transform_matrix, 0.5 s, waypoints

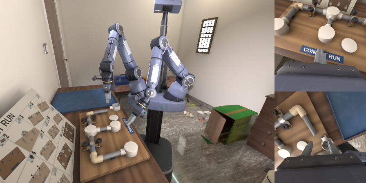R 317 -311 110, 0 1 -100, -97 -23 0, 52. L 447 -130 35, 51 -46 -73, -67 -74 0, 0. Base. Camera 1032 40 478, -91 -19 -36, -22 97 4
right matrix: 0.235 -0.972 -0.003 0.317 -0.972 -0.235 0.005 -0.311 -0.006 0.002 -1.000 0.110; gripper: 0.052
left matrix: 0.543 -0.668 0.509 0.447 -0.483 -0.744 -0.461 -0.130 0.687 0.005 -0.727 0.035; gripper: 0.000
base: 0.000 0.000 0.000

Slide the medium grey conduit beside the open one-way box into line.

right matrix: 0.584 -0.811 0.002 0.368 -0.811 -0.584 -0.001 -0.351 0.002 -0.001 -1.000 0.119; gripper: 0.033
left matrix: 0.571 -0.666 0.480 0.440 -0.510 -0.746 -0.429 -0.124 0.644 0.000 -0.765 0.016
